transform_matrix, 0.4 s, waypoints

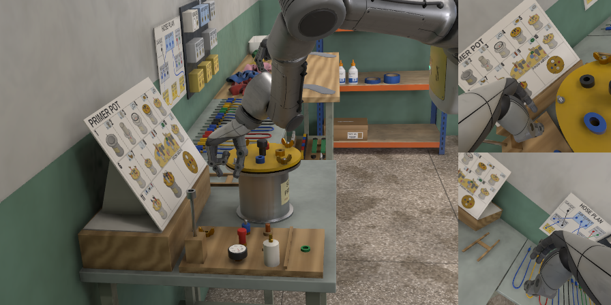R 562 -371 302, 1 0 -100, 100 1 1, 44, tips 14 20 134, 26 81 135, 7 81 136, -11 44 71. L 628 168 167, 0 -1 -100, -99 12 0, 14, tips 15 -29 134, 16 -71 135, 7 -47 80, -11 -44 71. Base. Camera 365 1463 687, 18 -92 -34, -98 -17 -6
right matrix: -0.015 1.000 0.005 0.562 1.000 0.015 0.000 -0.371 0.000 0.005 -1.000 0.302; gripper: 0.044; thumb: 0.014 0.020 0.134; index: 0.026 0.081 0.135; middle: 0.007 0.081 0.136; ring: -0.011 0.044 0.071
left matrix: -0.124 -0.992 0.001 0.628 -0.992 0.124 -0.006 0.168 0.006 -0.002 -1.000 0.167; gripper: 0.014; thumb: 0.015 -0.029 0.134; index: 0.016 -0.071 0.135; middle: 0.007 -0.047 0.080; ring: -0.011 -0.044 0.071
base: 0.000 0.000 0.000

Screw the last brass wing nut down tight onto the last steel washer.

right matrix: -0.015 1.000 0.005 0.562 1.000 0.015 -0.001 -0.372 -0.001 0.005 -1.000 0.302; gripper: 0.045; thumb: 0.014 0.021 0.134
left matrix: 0.326 -0.945 0.002 0.655 -0.945 -0.326 0.003 0.196 -0.002 -0.002 -1.000 0.119
